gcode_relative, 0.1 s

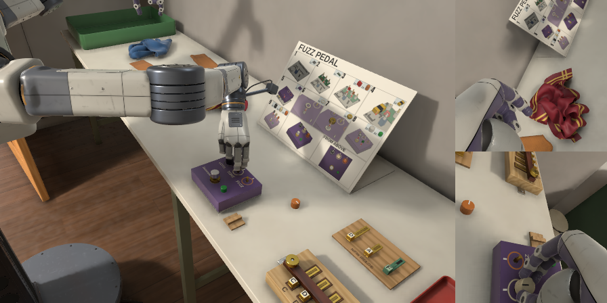R 524 -384 74, -2 -1 -100, -55 -84 2, 13, tips 15 32 124, 24 58 125, 6 61 125, -10 43 56, -22 41 51. L 584 179 327, 0 -1 -100, -70 71 -1, 36, tips 15 -12 125, 14 -82 125, 6 -44 74, -10 -40 66, -22 -39 60. Base. Camera 72 -919 627, 49 64 -60, 80 -60 1

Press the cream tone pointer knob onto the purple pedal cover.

T1 G91 G1 X0.3 Y0.3 Z-1.4 A0.0 B0.0 C0.0 S0.0
T2 G91 G1 X0.0 Y0.0 Z0.0 A0.0 B0.0 C0.0 S36.1
